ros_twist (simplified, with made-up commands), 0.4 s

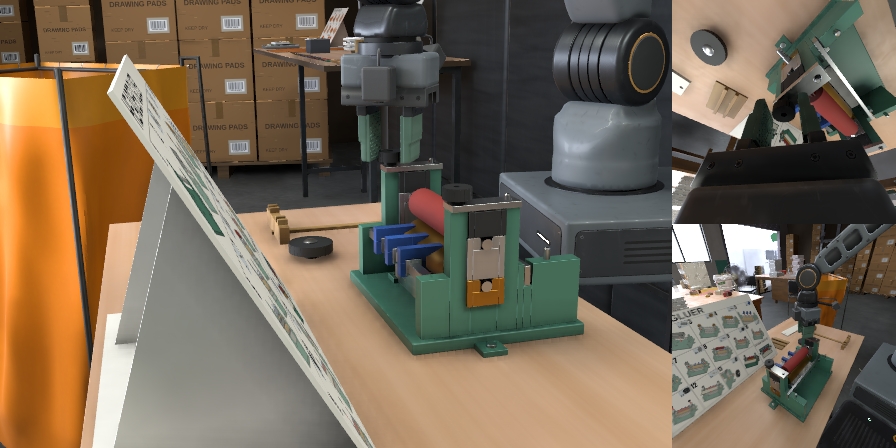R 381 196 152, 0 0 -100, -90 44 0, 34. Base. Camera 490 1069 297, -5 -97 -25, -100 6 -3

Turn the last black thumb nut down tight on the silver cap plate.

twist: {linear: {x: 0.000, y: 0.001, z: 0.000}, angular: {x: 0.01, y: 0.02, z: 1.94}}
gripper: {position: 0.034}
cmd_vel: {linear: {x: 0.000, y: 0.000}, angular: {z: 0.000}}
